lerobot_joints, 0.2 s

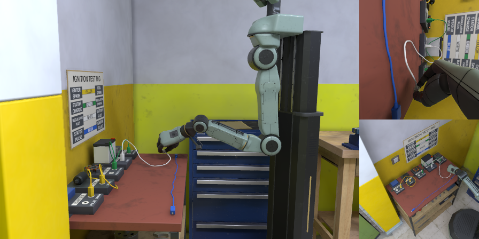R joints 19 -12 125 -25 -57 -35, 482 -252 42, 5 -77 -63, 100 3 5, 0, tips 19 43 148, 21 72 151, 8 53 83, -13 49 73. Torso joints 669. Base. Camera 899 1191 413, -33 -94 -14, -94 33 0
{"j1.pos": 19.0, "j2.pos": -11.8, "j3.pos": 125.0, "j4.pos": -25.1, "j5.pos": -56.6, "j6.pos": -35.2, "grip.pos": 0, "thumb_x.pos": 19.5, "thumb_y.pos": 43.4, "thumb_z.pos": 148.3, "index_x.pos": 21.3, "index_y.pos": 71.6, "index_z.pos": 150.5, "middle_x.pos": 8.2, "middle_y.pos": 52.6, "middle_z.pos": 82.6, "ring_x.pos": -13.3, "ring_y.pos": 48.6, "ring_z.pos": 73.2, "t1.pos": 669.3, "forward.pos": 0.0, "left.pos": 0.0, "turn_left.pos": 0.0}

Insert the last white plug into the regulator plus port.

{"j1.pos": 20.9, "j2.pos": -8.6, "j3.pos": 127.5, "j4.pos": -21.4, "j5.pos": -63.2, "j6.pos": -31.4, "grip.pos": 0, "thumb_x.pos": 20.5, "thumb_y.pos": 53.8, "thumb_z.pos": 145.2, "index_x.pos": 23.1, "index_y.pos": 59.5, "index_z.pos": 146.5, "middle_x.pos": 8.2, "middle_y.pos": 52.7, "middle_z.pos": 78.6, "ring_x.pos": -13.3, "ring_y.pos": 49.6, "ring_z.pos": 70.2, "t1.pos": 669.3, "forward.pos": 0.1, "left.pos": 0.0, "turn_left.pos": 0.0}
